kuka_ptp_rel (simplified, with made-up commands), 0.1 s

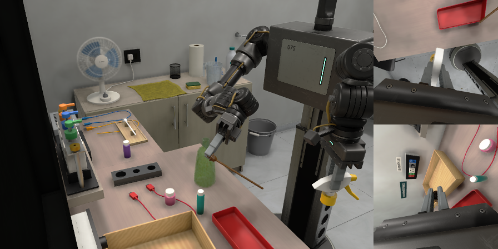R joints 51 3 -55 103 -18 -88 -44, 633 40 239, 84 16 -51, -40 -44 -80, 11. L joints 126 40 -128 98 -74 25 105, 534 366 280, 0 0 -100, -59 -80 0, 17. Torso joints 802. Base. Camera 1196 639 752, -56 -70 -45, -78 62 0

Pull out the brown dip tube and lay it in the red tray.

R: PTP_REL {A1 -0.03, A2 -1.73, A3 -0.87, A4 -2.51, A5 1.45, A6 -1.87, A7 2.23}
R: GRIP(8.2)
L: GRIP(12.2)
